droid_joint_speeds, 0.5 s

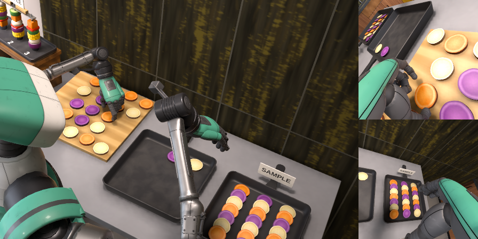R joints 102 52 -61 117 -103 103 -120, 436 -155 396, 0 0 -100, 100 0 0, 96, tips 15 -12 123, 21 106 124, 4 106 125, -13 107 122, -28 104 102. L joints 34 51 -17 69 89 -96 -91, 458 400 44, 0 1 -100, -3 100 1, 41, tips 15 -8 118, 15 -85 119, 6 -44 74, -10 -40 66, -21 -39 59. Torso joints 320. Base. Camera -120 -788 1278, 44 58 -68, 85 -52 10

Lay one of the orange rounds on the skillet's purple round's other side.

[0.00, 0.00, 0.00, 0.00, 0.00, 0.00, 0.00, 0.00, 0.000, 0.000, 0.000, 0.000, 0.000, 0.000, 0.000, 0.000, 0.000, 0.000, 0.000, 0.000, 0.000, 0.000, 0.000, -0.01, -0.07, -0.03, -0.13, -0.05, 0.07, -0.12, 0.69, 0.002, -0.016, -0.012, 0.000, 0.015, -0.011, 0.000, 0.000, -0.004, 0.000, 0.000, -0.004, 0.000, 0.000, -0.004, 0.000, 0.000, 0.000, 0.000]
